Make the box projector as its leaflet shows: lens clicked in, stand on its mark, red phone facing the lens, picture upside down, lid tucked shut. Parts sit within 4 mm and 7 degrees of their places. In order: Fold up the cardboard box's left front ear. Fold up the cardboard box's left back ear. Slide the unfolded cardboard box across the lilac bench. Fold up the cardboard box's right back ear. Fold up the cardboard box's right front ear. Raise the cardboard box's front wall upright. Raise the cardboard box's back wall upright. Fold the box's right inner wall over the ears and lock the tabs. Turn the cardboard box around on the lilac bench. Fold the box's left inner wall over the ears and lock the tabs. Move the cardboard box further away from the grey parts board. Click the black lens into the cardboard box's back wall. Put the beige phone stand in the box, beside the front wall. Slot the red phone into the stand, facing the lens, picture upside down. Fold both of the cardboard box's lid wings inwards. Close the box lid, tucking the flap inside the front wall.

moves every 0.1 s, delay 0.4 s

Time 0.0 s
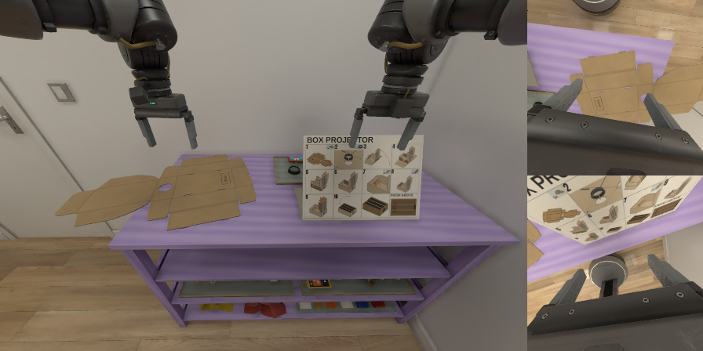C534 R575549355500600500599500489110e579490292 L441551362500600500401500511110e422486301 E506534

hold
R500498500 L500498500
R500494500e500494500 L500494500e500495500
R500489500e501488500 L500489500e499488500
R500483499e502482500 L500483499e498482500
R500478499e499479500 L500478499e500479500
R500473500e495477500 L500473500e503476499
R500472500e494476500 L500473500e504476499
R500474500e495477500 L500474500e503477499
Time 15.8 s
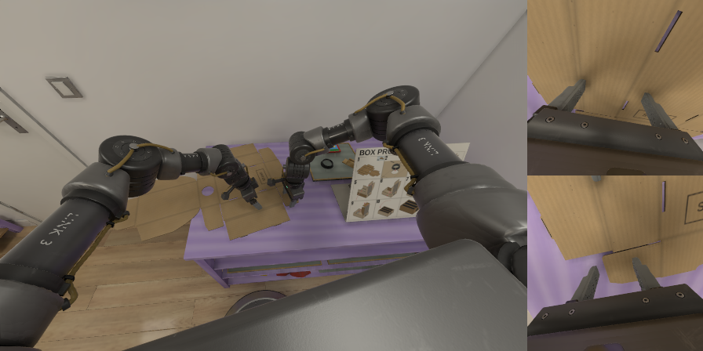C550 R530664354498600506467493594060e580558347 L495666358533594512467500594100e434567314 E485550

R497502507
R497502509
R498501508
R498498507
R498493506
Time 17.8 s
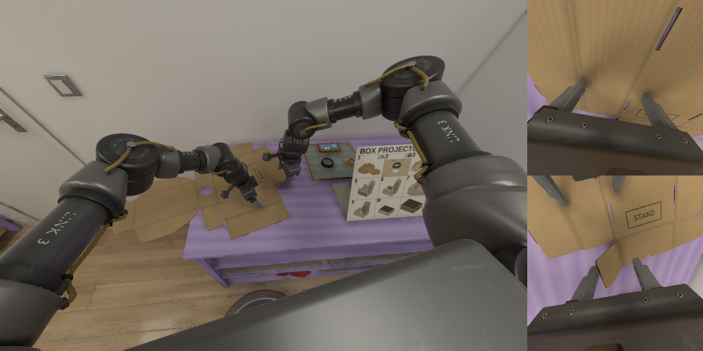C549 R521638377491596525468473591060e580542347 L495665359533594512466500594099e433566314 E485550

R490538537498500498500
R491539532498500499500 L500508499
R493532525499500499500
R495530517 L500508499500501501500
R495527512
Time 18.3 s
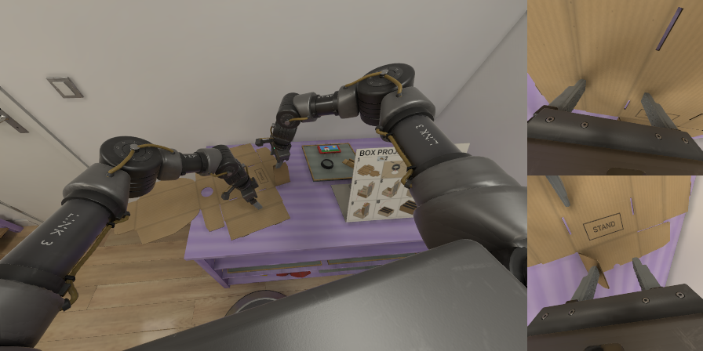C550 R515646396491596525469473591060e566550348 L495666358533594512466500594099e434567313 E485550

R497524508
R498518505
R496503503
R493488500 L500507498
R485479492498500502500 L497501495
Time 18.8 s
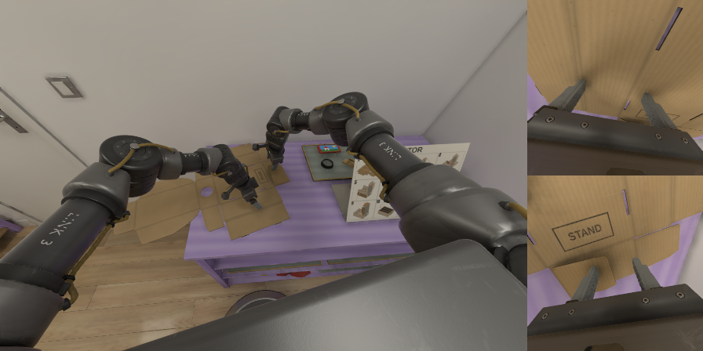C550 R512661404492597524469475592060e554563347 L495666358532594512466500594099e434567313 E485550

R480476480495499503500e503479503 L493494491500501501500
R472482464492499505500e505483501 L485485484500501503500
R467491449490499507500e508491501 L476479478500500506500
R464498441489499508500e507500501 L464483471499500509500
R464501438488498508500e505503500 L456489466498500512500
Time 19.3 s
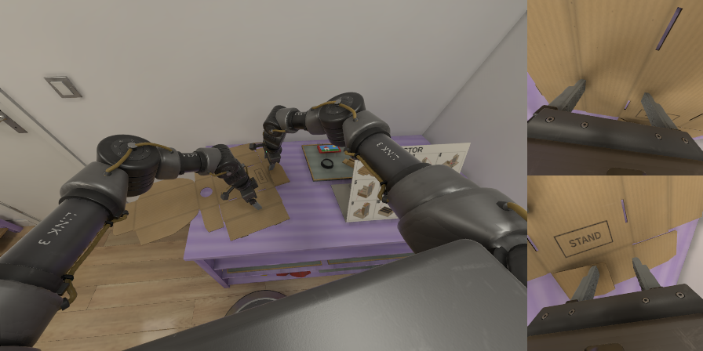C550 R507655400490597521469477592060e553559346 L493666356532594511467500594100e432566313 E485550

R464503438487498508500 L451494463497500514500
R465504439487498508500 L450498463497499515500
R468508446489499508500 L454502466497499514500e489486497
R475514457491499506500 L462506472498500512500e491497498
R484518472494499504500 L474507481498500509500e493506498
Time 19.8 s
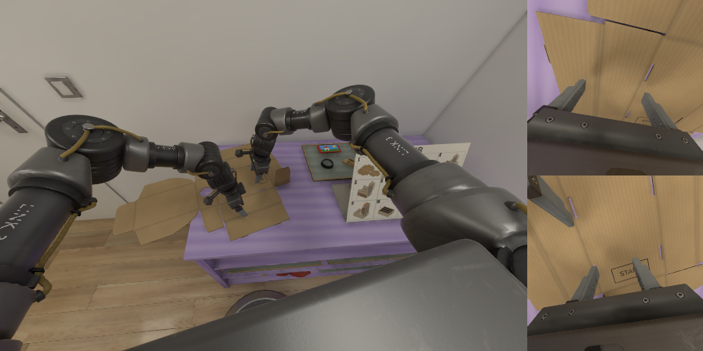C550 R489653372477597503469490594060e556558347 L476658341516598510467496594100e419554312 E485550

R492517485496499502500 L484508489e493511498
R496511494 L493506495499500502500e497509499
L497503498
L499501499500500501500
hold
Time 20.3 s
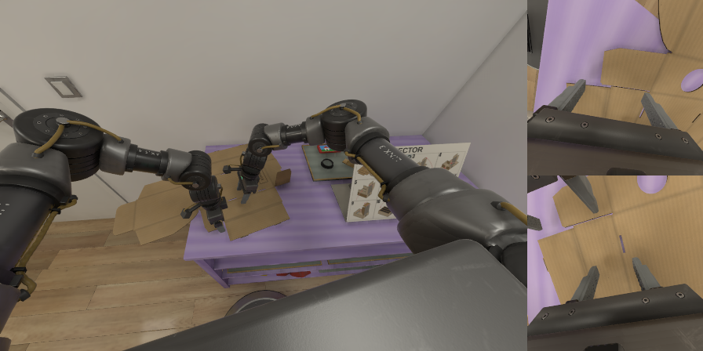C550 R478659353469594489467500595060e554566346 L459660329499600507467493594100e414553311 E485550

hold
hold
hold
hold
hold
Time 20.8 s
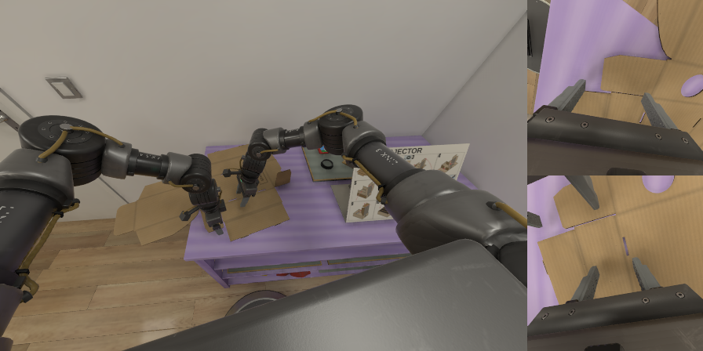C550 R478661353468594488467500594060e553568345 L458662329498600507468493594100e413555311 E485550

hold
R501500499
hold
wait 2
R498508498500499501540 L500505497500498500460
R496515497500497501500 L499510495500496500500
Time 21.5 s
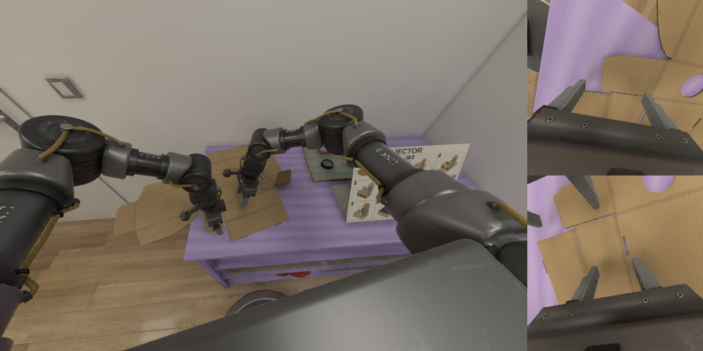C550 R478661353468594489467500594060e553568345 L458662329498600507468493594100e413555311 E485550

R496517497 L498513496
R497512499 L499512500
R499510500 L499510502
R501508500 L500508503
R501509500 L498505505
L497503507
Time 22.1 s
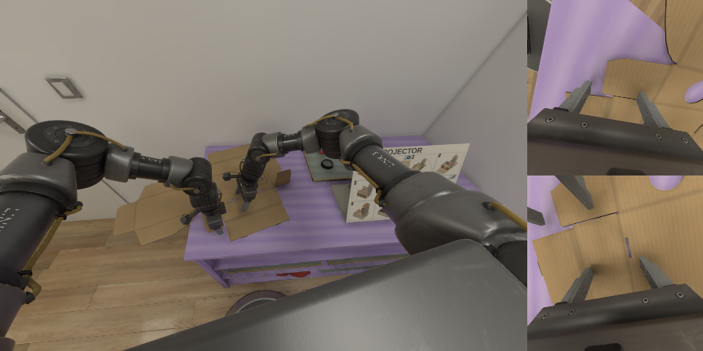C550 R477667352468594488465500594100e552572344 L457666328497600507464493593060e413558311 E485550

L497503509
L496502510
L497498508
L497494506
L498489505
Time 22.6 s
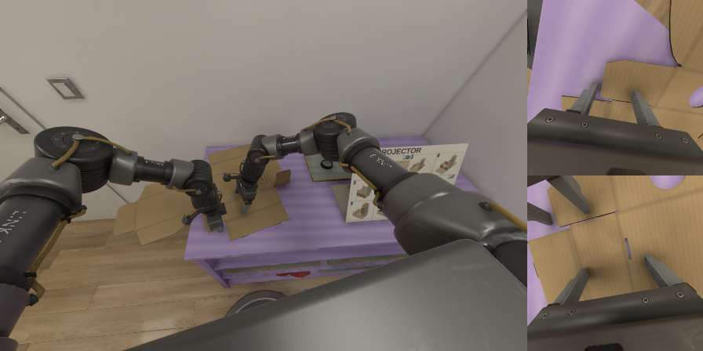C549 R477667353467594488465500594100e551573345 L457668329498600505464494593061e413560312 E485550

R501509499 L498485506
L497483508
L496481510e498482501
L495479513503500501500e500479500
R501509499500499500500 L494477516505500502500
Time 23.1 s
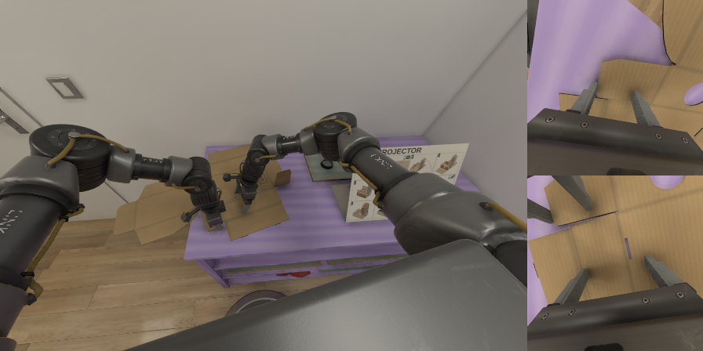C550 R477667353467594488465500594100e551572345 L456665331498600506464494593061e412557311 E485550

L492475521507499503500
L490474525510499503500
L488474532512500504500
L486476537513500505500
L483483544512499505500
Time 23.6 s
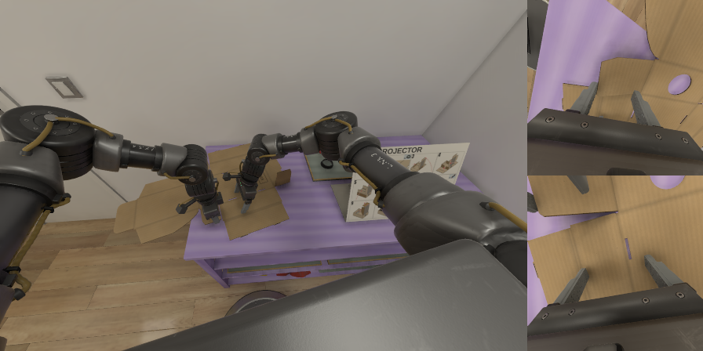C550 R476667353467594488465500594099e551572345 L455654334497600509465491593061e412547311 E485550

L481491549510499504500e503494500
L479504551e505504502
L480516550e507516504
L482529544500500501500e506534505
L485539536498500500500
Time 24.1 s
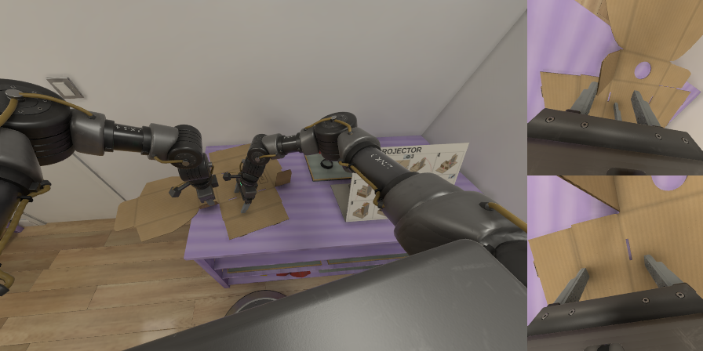C549 R476667354467594488465500594099e551572346 L449640350491596525466474590060e411538311 E485550

L487539530498500500500
R502509498 L491532525499500499500
L494530517
L496527512
L497523507
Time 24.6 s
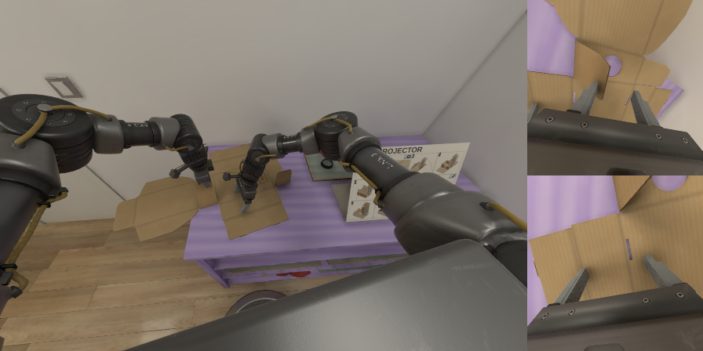C550 R477666352467594488465500594099e552572345 L441648370490596525465473590060e417551312 E485550

L499515503499500500500
L501490495494500498500e500499501
L503466487488500496500e497480500
L504459478484500494500e496472500
L506468470482500493500
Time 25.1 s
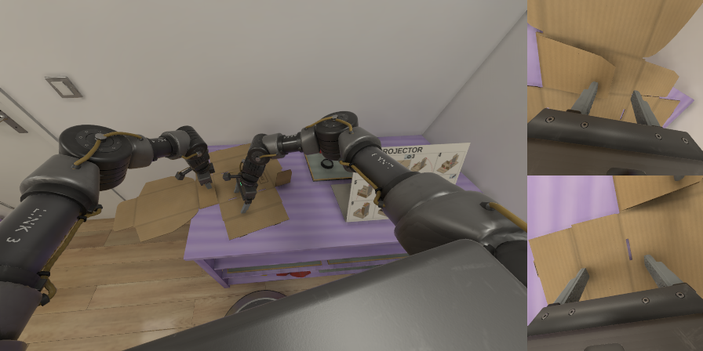C550 R477666353467594488465500594099e552572345 L439661377491597524465475590060e423562313 E485550

L508484464484500494500
L510496461486500495500
L510503459487500495500
L510504462488500495500e489497498
L506502476492500497500e494498498
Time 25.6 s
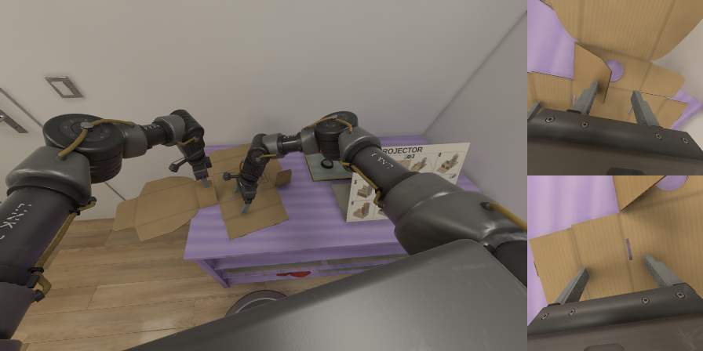C550 R476666353467594488465500594099e552572345 L441647367500600502464498593060e420553313 E485550

L503501490e498499501
hold
hold
L499500501
hold
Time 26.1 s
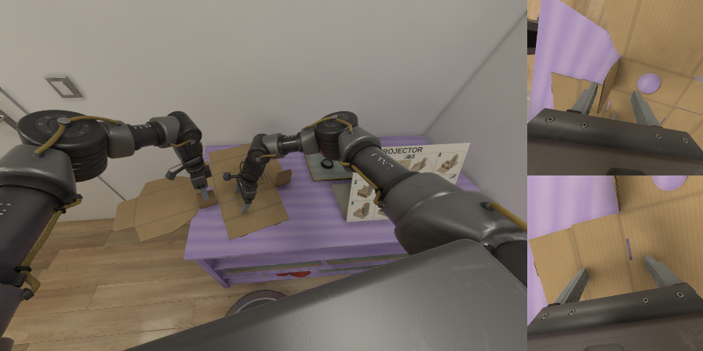C550 R477666353467594488465500594099e552572345 L445648350506599484464517592060e415553312 E485550

hold
L500501502
hold
hold
hold
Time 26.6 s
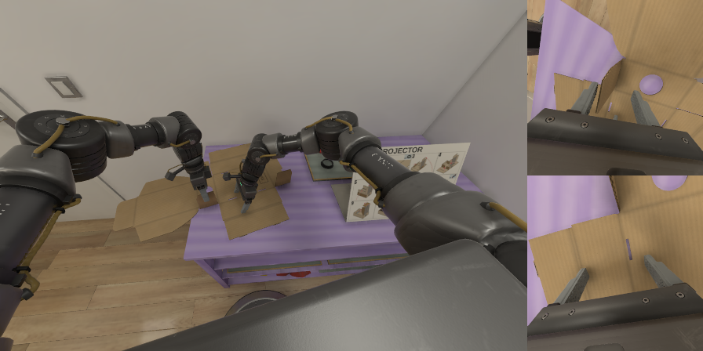C550 R477666353467594488465500594099e552572345 L445648350506599484464517592060e415552312 E485550

R502503499500500499500 L499501500500500500460
R502496501500501499500 L499501501500500500460
R501487502 L500500501500500500460
R500480501501501500500 L501499500500500500460
R500485500 L501499499500500500469
R500494499500500500500
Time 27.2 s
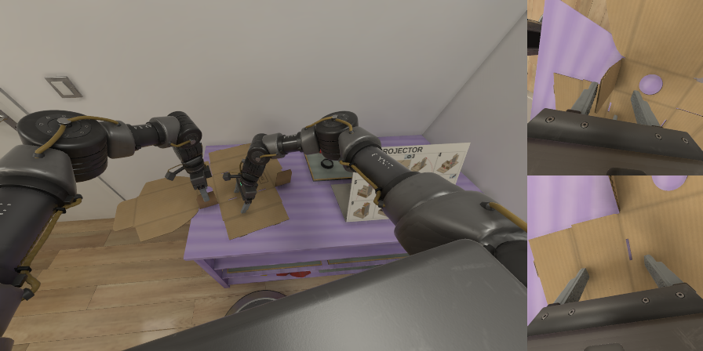C550 R477666352467594488465500594100e552571345 L445648350506599484464517592053e415553312 E485550

hold
hold
hold
hold
hold
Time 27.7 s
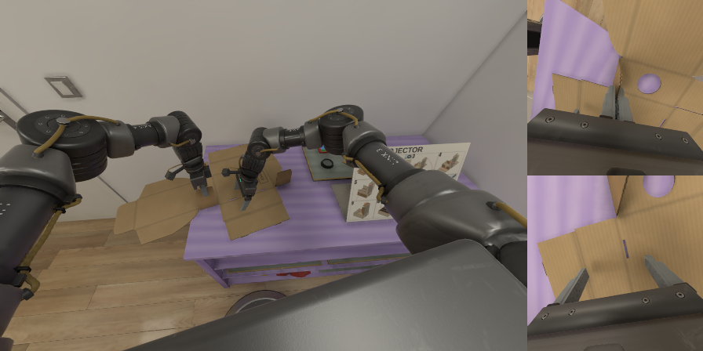C550 R477660353467594489466500594100e553568346 L445648350506598484465517592002e415552312 E485550

hold
hold
L500501499
hold
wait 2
R499500497500501500500 L500500493500501500500
